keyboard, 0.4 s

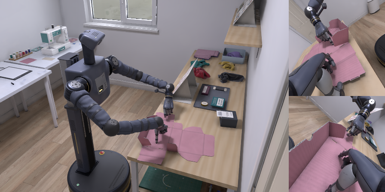R 91 1073 1314, 1 100 1, 29 -1 96, 74, tips 15 -14 122, 15 106 123, 6 44 74, -10 40 66, -21 39 60. L 156 1068 1555, -1 100 -9, 16 9 98, 34, tips 16 -11 109, 16 -77 107, 6 -44 75, -10 -40 66, -21 -39 60. Base. Camera 1085, 0 50 87, 100 1 0

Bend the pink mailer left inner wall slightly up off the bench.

R> s1 x16 thumb 0 1 0 index 1 -3 1 L> a5 r34 s20 x11 thumb 0 -5 -3
